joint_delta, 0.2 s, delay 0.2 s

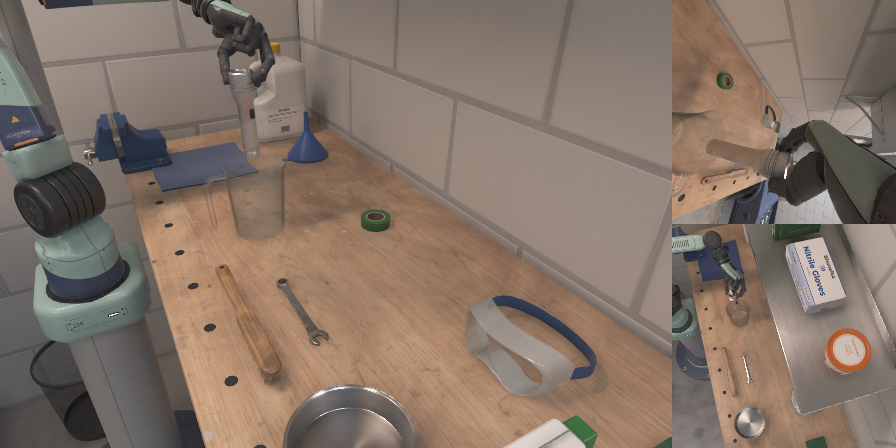R joints -33 -15 52 99 137 -73 -163, 153 349 315, 63 -38 -68, 51 86 0, 36, tips 16 20 125, 23 71 126, 7 71 125, -10 43 56, -22 42 51. Camera 1003 112 518, -78 38 -51, 45 89 -2

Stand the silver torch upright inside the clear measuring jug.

R506561574622429543664485t503546480i498474492m499478492r500500500l501499500
